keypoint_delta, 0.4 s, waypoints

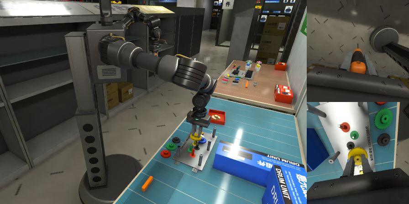R 236 588 793, 0 100 0, -86 0 51, 21. L 19 370 1524, 0 100 0, -54 0 -84, 33. Base. Camera 661, 1 45 89, 100 -2 0

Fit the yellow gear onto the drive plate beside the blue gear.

R501504501482501510517501489 L500500500517499527483499474 B500500500
